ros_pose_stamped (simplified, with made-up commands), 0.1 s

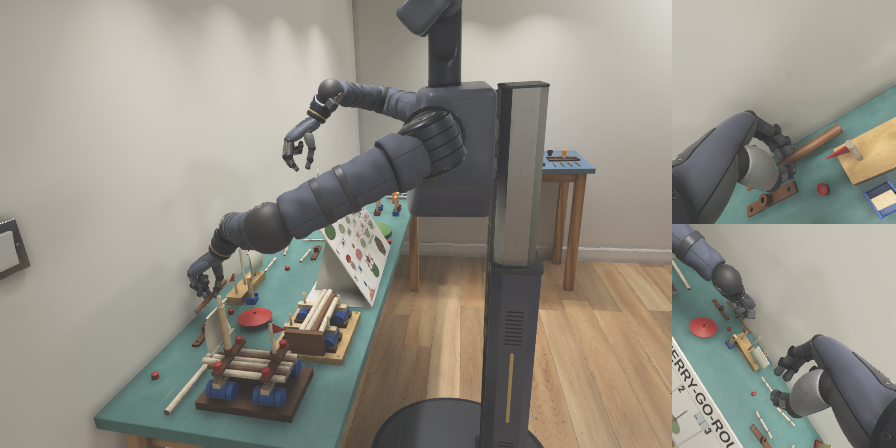R 451 -150 353, 0 0 -100, 90 43 0, 18, tips 14 30 125, 24 63 125, 7 63 125, -10 40 66, -21 39 60. L 651 108 68, 0 0 -100, -100 -4 0, 8, tips 14 -35 124, 24 -58 125, 6 -58 125, -10 -40 59, -21 -40 53. Base. Camera 30 1064 620, 25 -91 -33, -97 -24 -7
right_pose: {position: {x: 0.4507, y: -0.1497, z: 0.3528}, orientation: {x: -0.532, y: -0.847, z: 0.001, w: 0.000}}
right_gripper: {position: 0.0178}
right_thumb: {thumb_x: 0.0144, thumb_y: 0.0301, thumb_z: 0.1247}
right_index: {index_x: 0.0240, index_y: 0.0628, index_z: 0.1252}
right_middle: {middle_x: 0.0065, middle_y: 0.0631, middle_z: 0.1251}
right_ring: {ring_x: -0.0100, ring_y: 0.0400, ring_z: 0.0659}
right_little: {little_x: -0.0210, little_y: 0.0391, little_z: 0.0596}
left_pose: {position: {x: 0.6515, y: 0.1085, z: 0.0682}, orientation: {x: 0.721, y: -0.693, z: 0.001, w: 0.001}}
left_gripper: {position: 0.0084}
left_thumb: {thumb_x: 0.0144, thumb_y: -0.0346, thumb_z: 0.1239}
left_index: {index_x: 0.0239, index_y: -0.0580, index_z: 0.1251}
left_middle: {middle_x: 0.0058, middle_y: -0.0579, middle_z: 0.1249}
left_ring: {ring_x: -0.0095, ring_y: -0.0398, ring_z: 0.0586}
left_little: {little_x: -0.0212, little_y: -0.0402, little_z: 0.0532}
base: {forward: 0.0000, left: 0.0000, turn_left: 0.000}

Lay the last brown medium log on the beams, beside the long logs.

right_pose: {position: {x: 0.4505, y: -0.1497, z: 0.3524}, orientation: {x: -0.532, y: -0.847, z: 0.001, w: 0.000}}
right_gripper: {position: 0.0182}
right_thumb: {thumb_x: 0.0145, thumb_y: 0.0300, thumb_z: 0.1247}
right_index: {index_x: 0.0241, index_y: 0.0632, index_z: 0.1252}
right_middle: {middle_x: 0.0065, middle_y: 0.0635, middle_z: 0.1251}
right_ring: {ring_x: -0.0100, ring_y: 0.0401, ring_z: 0.0655}
right_little: {little_x: -0.0207, little_y: 0.0392, little_z: 0.0596}
left_pose: {position: {x: 0.6331, y: 0.1123, z: 0.1084}, orientation: {x: 0.715, y: -0.699, z: -0.021, w: 0.023}}
left_gripper: {position: 0.0000}
left_thumb: {thumb_x: 0.0157, thumb_y: -0.0450, thumb_z: 0.1207}
left_index: {index_x: 0.0228, index_y: -0.0522, index_z: 0.1231}
left_middle: {middle_x: 0.0057, middle_y: -0.0540, middle_z: 0.1234}
left_ring: {ring_x: -0.0096, ring_y: -0.0404, ring_z: 0.0574}
left_little: {little_x: -0.0209, little_y: -0.0402, little_z: 0.0525}
